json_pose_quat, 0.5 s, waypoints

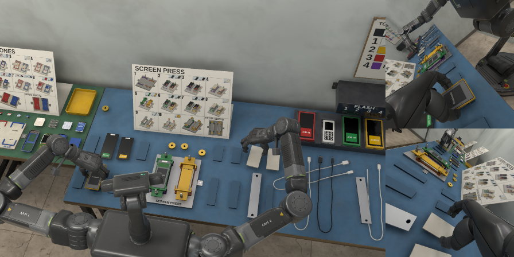R 558 -308 51, 0 2 -100, 12 99 2, 56, tips 15 11 125, 23 82 125, 6 83 125, -10 40 66, -21 39 59. L 343 307 51, 0 -2 -100, -1 100 -2, 54, tips 15 -9 125, 24 -77 125, 7 -78 125, -10 -41 61, -21 -40 55. Base. Camera -438 -334 1635, 55 15 -82, 19 -98 -6
{"right": {"position": [0.558, -0.308, 0.051], "rotation": [0.001, -0.063, -0.998, -0.011], "gripper": 0.056, "thumb": [0.015, 0.011, 0.125], "index": [0.023, 0.082, 0.125], "middle": [0.006, 0.083, 0.125], "ring": [-0.010, 0.040, 0.066], "little": [-0.021, 0.039, 0.059]}, "left": {"position": [0.343, 0.307, 0.051], "rotation": [0.001, -0.005, 1.000, -0.012], "gripper": 0.054, "thumb": [0.015, -0.009, 0.125], "index": [0.024, -0.077, 0.125], "middle": [0.007, -0.078, 0.125], "ring": [-0.010, -0.041, 0.061], "little": [-0.021, -0.040, 0.055]}, "base": [0.000, 0.000, 0.000]}

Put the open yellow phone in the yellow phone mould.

{"right": {"position": [0.558, -0.309, 0.051], "rotation": [0.001, -0.063, -0.998, -0.012], "gripper": 0.057, "middle": [0.006, 0.083, 0.126]}, "left": {"position": [0.360, 0.203, 0.086], "rotation": [0.000, -0.004, 1.000, -0.012], "gripper": 0.039, "thumb": [0.016, -0.018, 0.125], "index": [0.023, -0.072, 0.125], "middle": [0.006, -0.074, 0.125], "ring": [-0.010, -0.041, 0.057], "little": [-0.021, -0.041, 0.052]}}
